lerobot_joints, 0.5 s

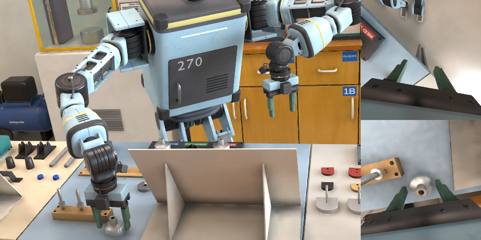R joints 98 50 -96 58 -89 73 -138, 570 -479 27, -1 0 -100, 56 83 0, 72. L joints 120 48 -114 138 -100 74 -90, 323 189 111, 0 0 -100, -1 100 0, 68. Torso joints 450. Base. Camera 1818 -601 862, -88 25 -41, 32 94 -12
{"right_j1.pos": 98.3, "right_j2.pos": 50.4, "right_j3.pos": -95.7, "right_j4.pos": 58.0, "right_j5.pos": -88.6, "right_j6.pos": 72.6, "right_j7.pos": -138.1, "right_grip.pos": 66, "left_j1.pos": 119.7, "left_j2.pos": 48.4, "left_j3.pos": -114.1, "left_j4.pos": 137.6, "left_j5.pos": -99.8, "left_j6.pos": 74.0, "left_j7.pos": -90.1, "left_grip.pos": 62, "t1.pos": 449.6, "forward.pos": 0.0, "left.pos": 0.0, "turn_left.pos": 0.0}

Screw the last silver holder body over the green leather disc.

{"right_j1.pos": 97.1, "right_j2.pos": 49.7, "right_j3.pos": -95.7, "right_j4.pos": 56.8, "right_j5.pos": -88.6, "right_j6.pos": 71.4, "right_j7.pos": -138.7, "right_grip.pos": 41, "left_j1.pos": 119.7, "left_j2.pos": 48.4, "left_j3.pos": -114.1, "left_j4.pos": 137.6, "left_j5.pos": -99.8, "left_j6.pos": 74.0, "left_j7.pos": -90.2, "left_grip.pos": 62, "t1.pos": 449.6, "forward.pos": 0.1, "left.pos": 0.0, "turn_left.pos": 0.0}
